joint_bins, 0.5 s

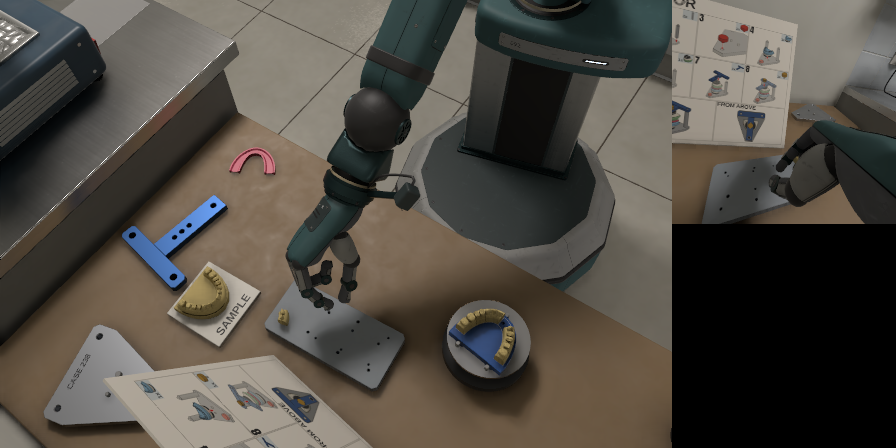R joints 14 31 99 4 42, 707 -121 65, 34 34 -88, 69 -72 -1, 0, tips 16 36 122, 17 58 123, 6 43 73. Torso joints 491. Camera 987 71 797, -45 -27 -85, -39 92 -9

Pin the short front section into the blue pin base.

147 138 123 113 172 29 127 123 130 127 133 130 128 128 129 128
